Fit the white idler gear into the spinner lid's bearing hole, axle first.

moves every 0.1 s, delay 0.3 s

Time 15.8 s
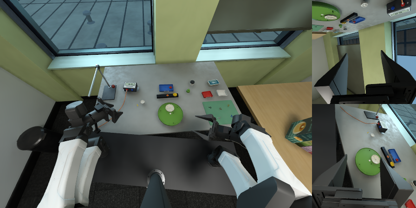C560 R548628297422548541529470591075 L446639323557542571420505560075

hold
L499500507502501504500
L499499518504504509500
L502503529504509515500
L507507538503515519496
L513514541501520522500
L517521542498525523497
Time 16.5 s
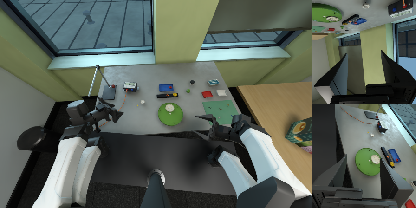C560 R548628297422548541529470591075 L447640323558544568422505563075

L519526542496530523500
L520529543496534523500
L521533543495538522500
L522536540495541522496
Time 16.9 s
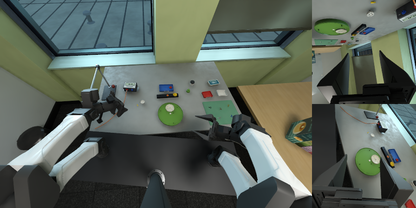C560 R548628297422548541529470591075 L452645333563558552437497578068

L522539537494544520500
L521539533494545518500
L521541529493545516500
L521542525493544513496
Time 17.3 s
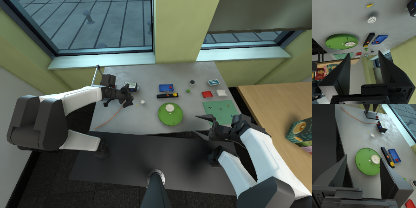C560 R548628297422548541529470591075 L460653349564572527469493595064

L519543520494540511500
L517541516495535508500
L513537509496527506500
L510532503497520504500
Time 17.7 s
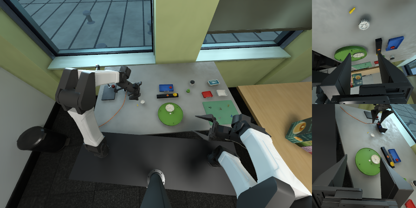C560 R548628297422548541529470591075 L469664363558582499509495599060

L506526498
L503519497498506502500
L501513498
hold
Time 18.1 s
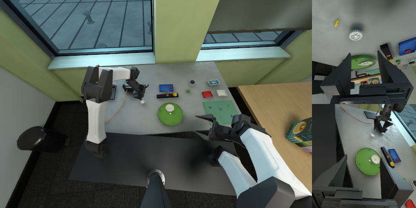C560 R548628297422548541529470591075 L474675368551584482534499594060

hold
hold
hold
L498513499499501499492
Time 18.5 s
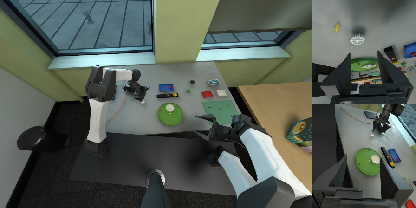C560 R548628297422548541529470591075 L475679367550584479537501593060

L497522497497501498488
L496527496496501497500
L498524496
L499517497498501497500
L501511498
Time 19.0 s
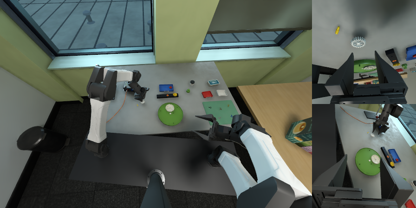C560 R548628297422548541529470591075 L474682366550584477537503593048

hold
hold
L502502500500501499500
hold
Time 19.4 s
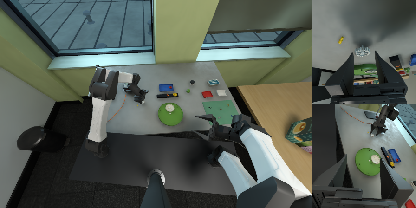C560 R548628297422548541529470591075 L473687365551582475537505593048

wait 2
L501501496498500500500
L501501493496500501477
L501501492495499501500
L501500493496499501500
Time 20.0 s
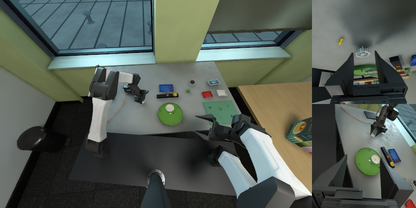C560 R548628297422548541529470591075 L473688365551582475538505593048

hold
hold
hold
L500501497
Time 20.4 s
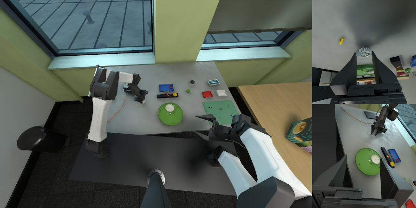C560 R548628297422548541529470591075 L474688364550582473538507592035

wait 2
L500496496
L500490496497499500500
L501484497498499500500
L504479499
L513476498499498499500
